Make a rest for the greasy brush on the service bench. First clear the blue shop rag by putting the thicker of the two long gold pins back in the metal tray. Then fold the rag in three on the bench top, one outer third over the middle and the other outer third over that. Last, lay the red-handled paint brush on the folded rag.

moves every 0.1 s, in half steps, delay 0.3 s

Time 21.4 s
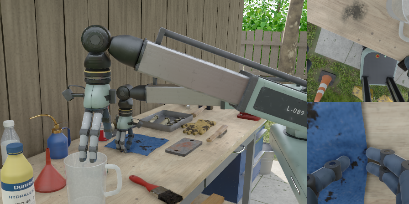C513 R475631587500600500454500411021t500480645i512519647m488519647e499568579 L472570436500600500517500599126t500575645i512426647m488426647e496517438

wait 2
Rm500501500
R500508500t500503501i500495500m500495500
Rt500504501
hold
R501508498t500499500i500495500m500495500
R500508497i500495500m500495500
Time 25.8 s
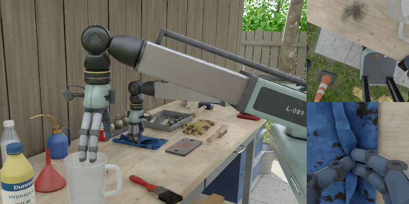C513 R485630608500600500454500411000t500487643i512499645m488499645e508567597 L472570436500600500517500599126t500575645i512426647m488426647e496517438

Rt500505498i500495498m500495498
hold
Rt500503499i500499499m500500499
Rt500497501i500510501m500510501
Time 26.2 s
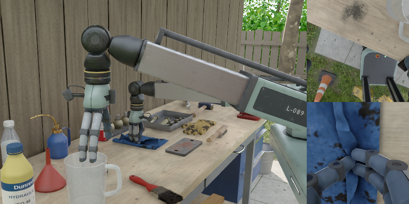C513 R486630608500600500454500411000t500487644i512500645m488500645e508568597 L472570436500600500517500599126t500575645i512426647m488426647e496517438

Rt500493502i500518501m500518501
Rt500491502i500518501m500519501
Rm500513501
hold
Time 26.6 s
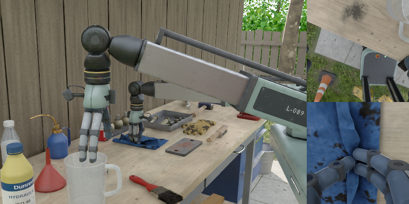C513 R486630608500600500454500411001t500486644i512504646m488504645e508568597 L472570436500600500517500599126t500575645i512426647m488426647e496517438

Rt500499500
hold
R502498504504500498500
R505498511508500496500
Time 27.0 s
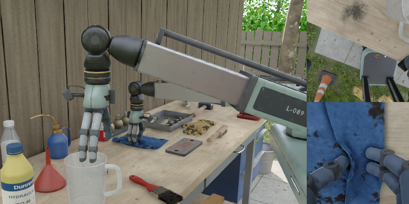C513 R486630608500600500454500411024t500479645i512519646m488520647e508568597 L472570436500600500517500599126t500575645i512426647m488426647e496517438

R510498520513500492500
R516496529516500492500
R520498534515500493500
R522498538511500495500
R524496542
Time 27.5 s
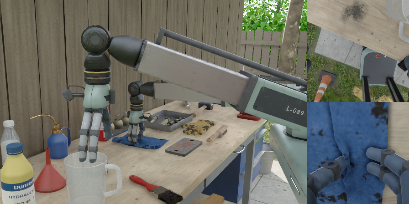C513 R486630609502600504455504411024t500479645i512520646m488520647e508568596 L472570436500600500517500599126t500575645i512426647m488426647e496517438

R523494544
R521490540
R516488532
R510488520
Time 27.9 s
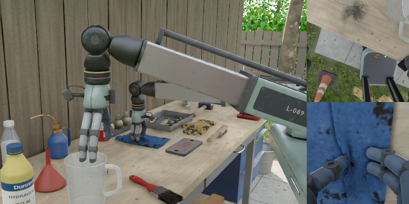C513 R489630615505599510455511412024t500479645i512520646m488520647e509568598 L472570436500600500517500599126t500575645i512426647m488426647e496517438

hold
hold
hold
R502492501
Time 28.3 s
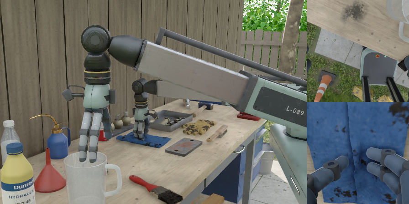C513 R493628622505599511455512412024t500479645i512520646m488520647e511567603 L472570436500600500517500599126t500575645i512426647m488426647e496517438

R502484507500502500500
R503470517502506501500
R504460528504516505500m500499500
R507456545506536512500t500504499i500497499m500497499
R508458560510558520500t500500501i500501500m500499500
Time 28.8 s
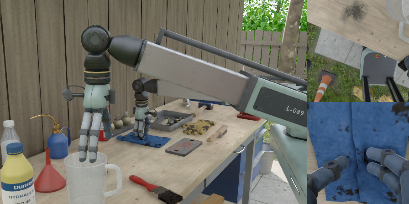C513 R493627622505599511455512412024t500479645i512520646m488520647e512566603 L472570436500600500517500599126t500575645i512426647m488426647e496517438

R511468577514584532500t500503499i500498499m500498499
R512478585515602541500t500499500i500500501m500501500
R513484594512616548500
R514488597508620553500
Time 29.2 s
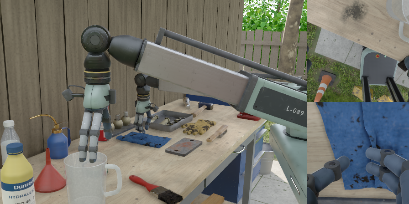C513 R494621629502599513439512421021t500480645i512519646m488518646e514560608 L472570436500600500517500599126t500575645i512426647m488426647e496517438

R515490598504620560500
R514490597500620562500
R514488597494618565500
R514488597489616569500
